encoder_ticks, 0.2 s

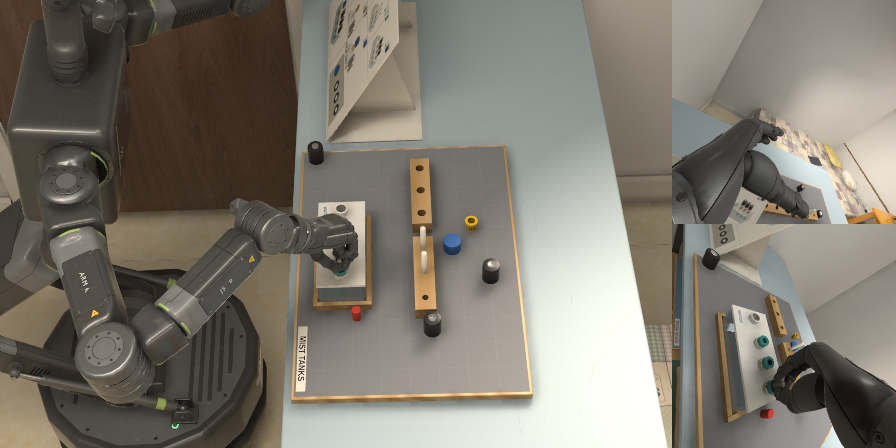R joints 91 75 -74 121 79 -58 2, 485 -269 116, 20 -10 -97, 72 69 8, 1, tips 15 39 124, 24 57 126, 6 53 125, -11 43 55, -22 42 51. L joints 75 35 -5 97 73 -82 77, 573 214 415, 20 -95 -24, -97 -22 5, 96, tips 15 12 123, 21 -106 124, 4 -106 125, -13 -107 122, -28 -104 102. Torso joints 193. Base. Camera 558 -1422 1637, -4 63 -77, 100 -2 -7
3081,2897,1207,3425,2946,1393,2069,1,15,39,124,24,57,126,6,53,125,-11,43,55,-22,42,51,2907,2445,1992,3147,2876,1112,2924,96,15,12,123,21,-106,124,4,-106,125,-13,-107,122,-28,-104,102,193,0,0,2048

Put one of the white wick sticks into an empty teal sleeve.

3082,2897,1208,3425,2946,1392,2069,3,15,39,124,24,59,126,6,55,125,-10,43,56,-21,41,52,2907,2445,1992,3147,2876,1112,2924,96,15,12,123,21,-106,124,4,-106,125,-13,-107,122,-28,-104,102,193,0,0,2048
